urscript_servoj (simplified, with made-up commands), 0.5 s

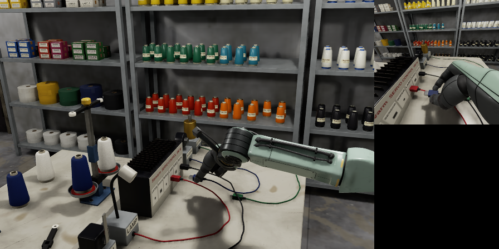R joints -2 13 83 -43 -68 113, 703 -108 88, 60 -1 -80, -2 -100 0, 4, tips 19 39 149, 23 70 151, 8 54 76, -14 51 67. Torso joints 735. Camera 316 767 599, 41 -84 -34, -90 -43 -3
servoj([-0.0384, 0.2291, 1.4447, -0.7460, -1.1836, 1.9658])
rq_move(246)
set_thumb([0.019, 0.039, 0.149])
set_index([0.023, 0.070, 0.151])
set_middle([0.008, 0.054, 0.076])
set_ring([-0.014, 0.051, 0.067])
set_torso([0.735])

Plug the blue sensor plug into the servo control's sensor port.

servoj([-0.1589, 0.3461, 1.2111, -0.8208, -1.1864, 2.1473])
rq_move(255)
set_thumb([0.021, 0.062, 0.141])
set_index([0.025, 0.047, 0.141])
set_ring([-0.014, 0.051, 0.068])
